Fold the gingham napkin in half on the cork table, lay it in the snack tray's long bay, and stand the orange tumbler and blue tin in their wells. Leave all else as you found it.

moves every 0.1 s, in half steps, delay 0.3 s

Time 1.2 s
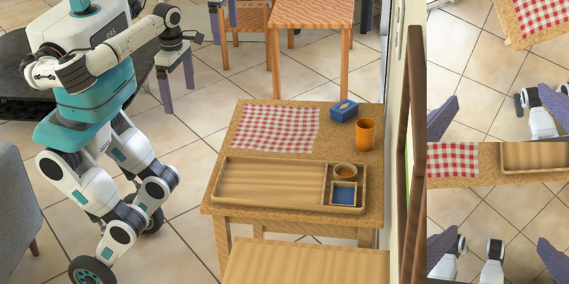C535 R452729629500600500458500409128e397673579 L488728728500600500458500409128e450659793

hold
B504500499
B514500495
B527500491
B540500487
B550499483
B556499480
B560499480
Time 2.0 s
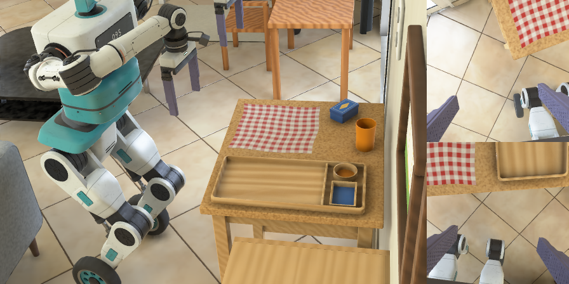C535 R460729622500600500456500410128e403673574 L498728720500600500456500410128e462659786

B561499480
B558499480
B552499482
B543499485
B532499489
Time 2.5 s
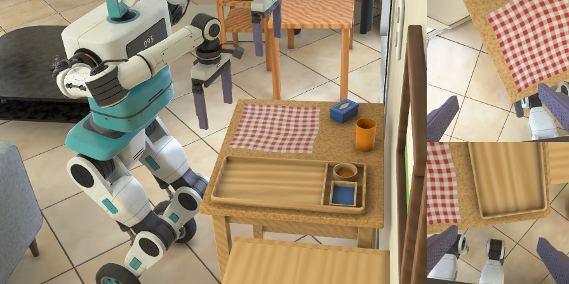C535 R483729600500600500449500414128e423673557 L529728695500600500449500414128e498659764

B520500493
hold
hold
hold
hold
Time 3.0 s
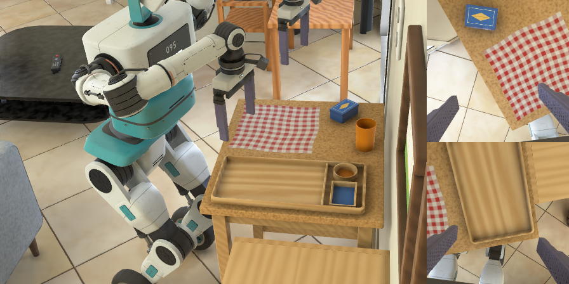C535 R494730589500600500446500416128e431673548 L543728682500600501446500416128e514659752

hold
hold
hold
hold
L502502506500498500500
L504502515498494501500
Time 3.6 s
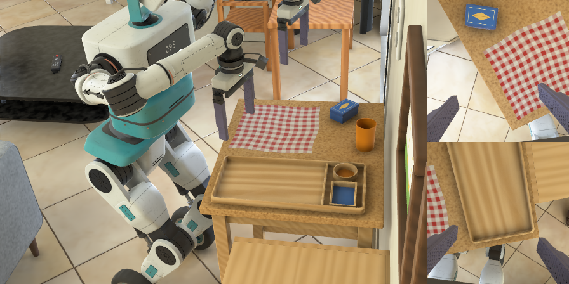C535 R493729590500600500446500416128e431673548 L542728683500600500446500416128e514659752

L503504523497488502500
L503506530497484502500
L504510538496482505500e486520534
L503514543495478506500e482526539
L499520544493476508500e483538544
L493526543493474511500e484548545
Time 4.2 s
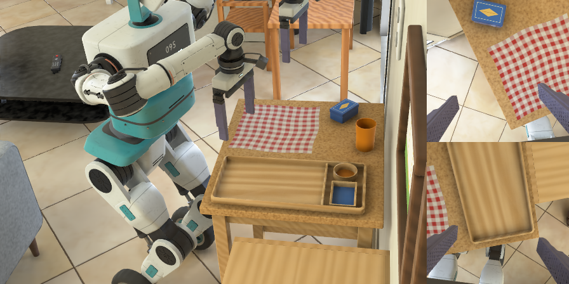C535 R493729590500600500446500416128e431673548 L543729687499600498453498412128e513662757

L488532540493474513500e484556545
L483540534489476516500e485568542
L479546522488476517500e485578539
L475548507486478518500e491582527
L473546488486482518500
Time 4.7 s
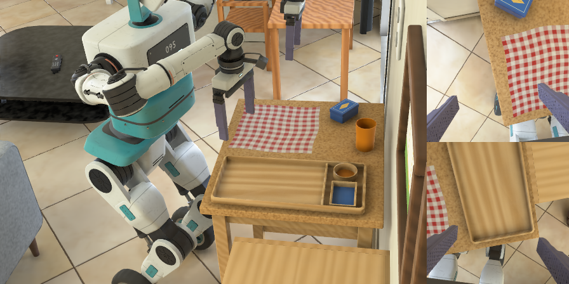C535 R493729590500600500446500416128e431673548 L541735699491599490475488404128e508674769

L471546469486488518500
L470544455486492518500e511590494
L471538444485496517500
L482532431485500514500
L494530434492502509500e533576451
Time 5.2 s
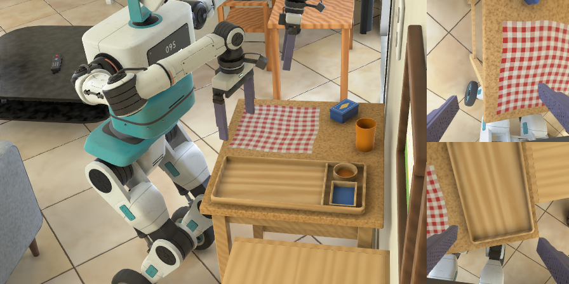C535 R493729590500600500446500416128e431673548 L534750697476593473498471404128e507702776

L505524435496504505500e539556442
L511518433498506501500e542546434
L512514430502510499500e544536430
L510510429505510496500e545522424
L509504427507512492500e544510420
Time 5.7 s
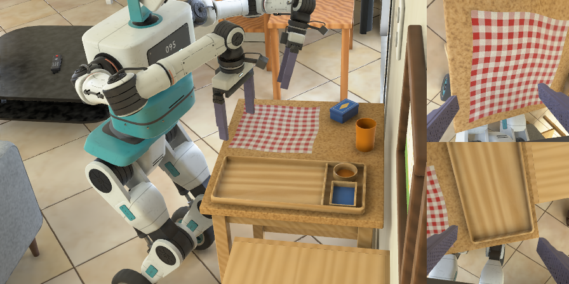C535 R493729590500600500446500416128e431673548 L531758679467588465500463407128e517723761

L509498430507514489500e541500420
L508494433510514487500e538490422
L509490437511512484500e535478425
L510486444511510481500e530472428
L513484452512510480500e524470433
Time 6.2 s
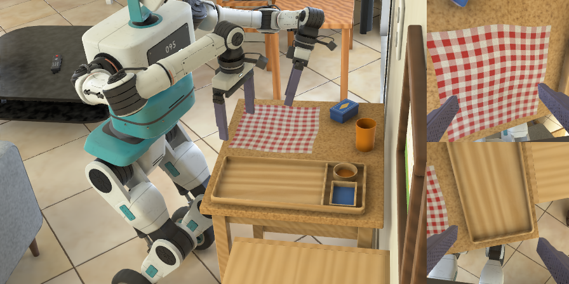C535 R493729590500600500446500416128e431673548 L534759662467591474488468406128e527726743

L516484459514510479500e519468437
L516484465512506480500e515462445
L515482471511504481500e512464453
L516482478511504481500e508470458
L514484482509504483500e505472468
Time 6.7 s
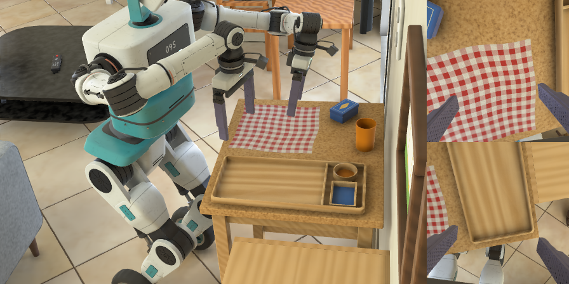C535 R493729590500600500446500416128e431673548 L537756647482598489474484405128e535718722

L512486486507504487500e503478475
L510488490504502492500e502482483
L505494494502500493500
L502498496
L500498500
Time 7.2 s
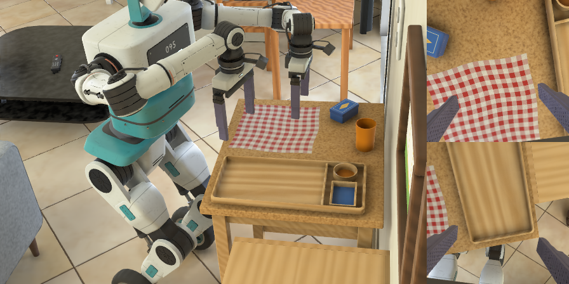C535 R493729590500600500446500416128e431673548 L542751641498600500468499405128e537709711

hold
L500500500
R500500500500500500494 L500500500500500500494
R499506508500498500500 L500504497
R498516524500496500480 L499508496500500500480e501494504
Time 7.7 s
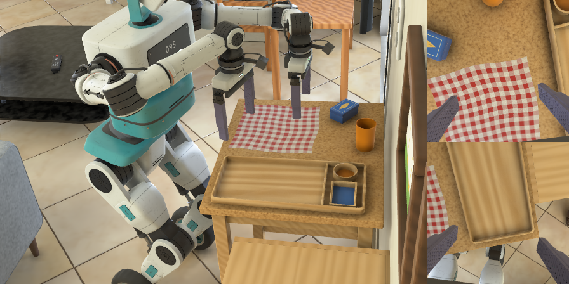C535 R493729590500600500446500416128e431673548 L542750640500600500468500405128e537708710

R499530544500494500500 L499516493e501490502
R498542562500490500484 L501522489500498500466e501486502
R497550574500486500500 L501530484e501488494
R497554581500486500485 L501530484498496501484e501490494
R497556584500486500500 L501532484e500496497
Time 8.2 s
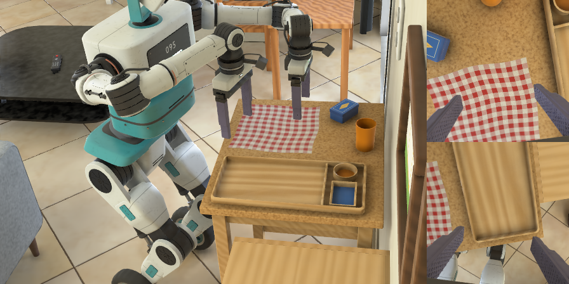C535 R493733595500600500448500414108e434674549 L542752639500600500469500405108e537707710

R497556584500486500483 L501532484500498500484
R497558581502486499500 L501532484500498500500
R497560578502486499500 L501534484500496500500
R500562571503488500500 L499536486
R502564562503490500500 L499536488
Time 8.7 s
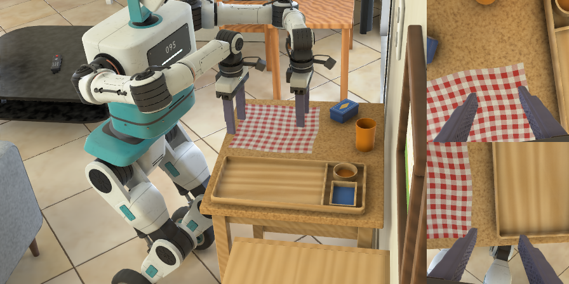C535 R492748617500600499460499408060e446678558 L542761635500600500471500404060e537706709

R505564552500492500500 L499538488497498500500
R506566546500492500500 L500540490
R505564542502494499500 L499536493
R504556535502494499500 L498532494
R503544523 L499530496500498500500
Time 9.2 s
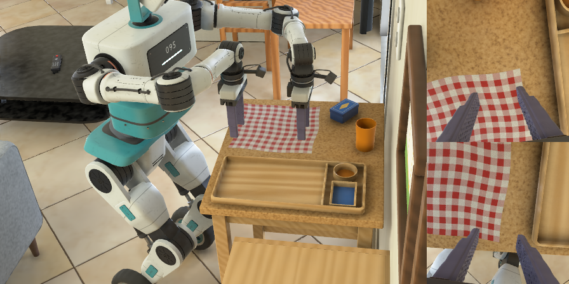C535 R492765635499600500470499405060e459687569 L542771631500600500473500404060e537710706

R502534509e508510514 L500528497
R501522502e501502502 L499520498500500500500
Re500502500 L500508500
L500506500500500500497
L500506500500500500496
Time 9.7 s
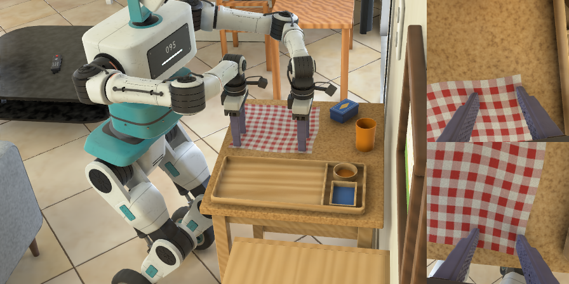C535 R493780643499600500474500403060e464694576 L542780630500600500474500403060e536714705

L500506500500500500509
hold
hold
hold
hold
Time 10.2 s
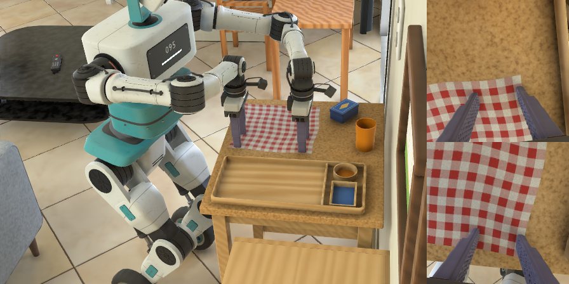C535 R493780643500600500474500403060e464694576 L542780630500600500474500403058e536715704

hold
R499506496500500500490 L499504498500502503490
R499504493500500500490 L499504496500502503490
R499504488500500500490 L498504491500500500490
R497504487 L497504490
R497504490500500500490 L497504490500500500490
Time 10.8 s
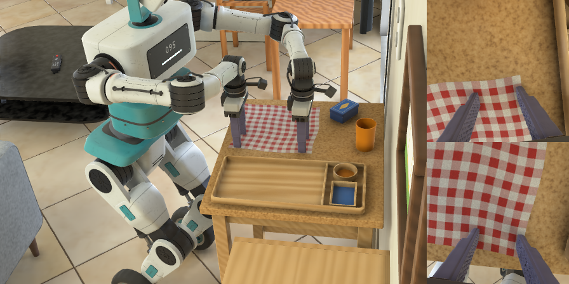C535 R493780643500600500474500403059e464694576 L542780630499600500474500403060e536715704

R496504488498500501490 L497504490498500501490
R497504490500500500490 L497504490498500501490
R496504488500500500490 L497504490
R497504490500500500490 L497504490500500500490
R496502488498500501490 L497502490500500500490
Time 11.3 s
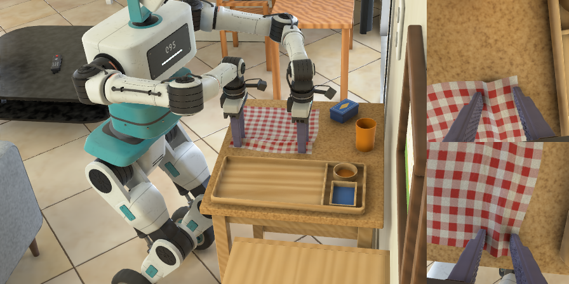C535 R492780641500600500474500403031e463694574 L541780627500600500474500403040e536715702

R497502492498500501490 L498502494500500500490
R499502496500500500490 L499502498498500501490
R499502498500500500494 L500502500498500501490
L500502500500500500490
L500502500500500500494
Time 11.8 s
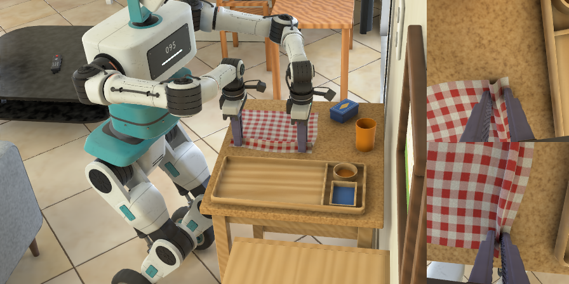C535 R492780639500600500474500403009e462693573 L541780625500600500474500403019e535715700

L500502500500500500495
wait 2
R500498500 L501498502
R500492500 L501492502
R500478500 L500478500
R499460498 L502460499
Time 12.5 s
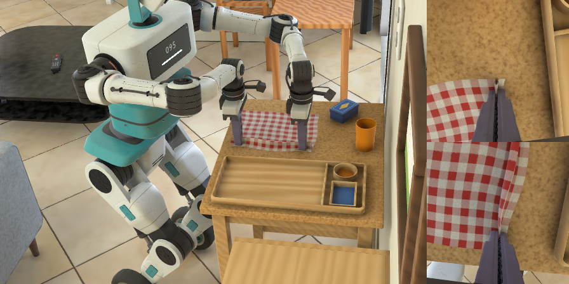C535 R492780639500600500474500403002e462693573 L541780625500600500474499403002e535715700

R504442492 L505440494
R511428484501498502500 L511428489
R516420478 L516422482500498500500
R519418475500498500500 L518420478
R519418472500496500500 L520420477500496500500
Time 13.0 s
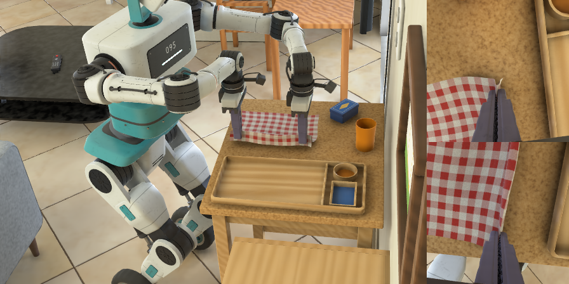C535 R492769638500600500474500403002e460687571 L542769625500600499474499403002e536709699

R518418474 L518418478
R509412475498498501500 L510412480e490432467
R500406480 L501404482e485412471
R497406487 L497404487e482414481
R498420494 L498420494e483432485
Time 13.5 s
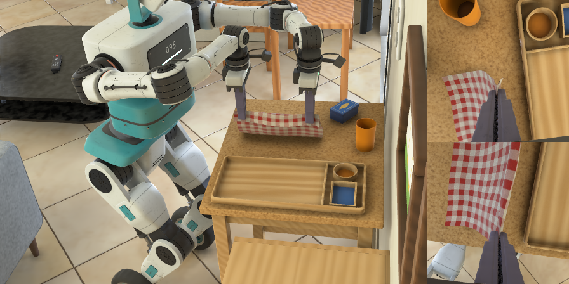C535 R497746631500600501477501403002e455677568 L547747619499600499477499403002e534694690

R501462507 L503462508e494468502
R506506521 L506506521
R509544531 L510544533
R510566538 L511566540
R511574547 L510574545
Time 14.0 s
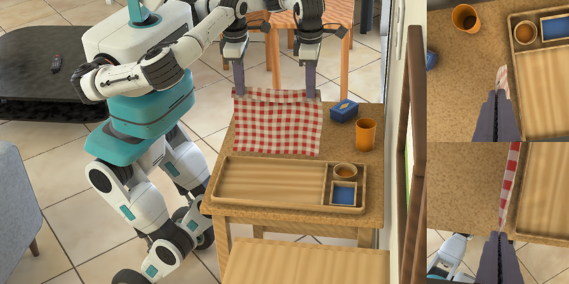C535 R497728630500600500477500403002e453670570 L546728618500600499477499403002e532681690

R513574553e531522537 L512574551
R515570555e531524539 L515570555
R512568551 L512566551
R511562547 L510562545
R509554541 L509556541
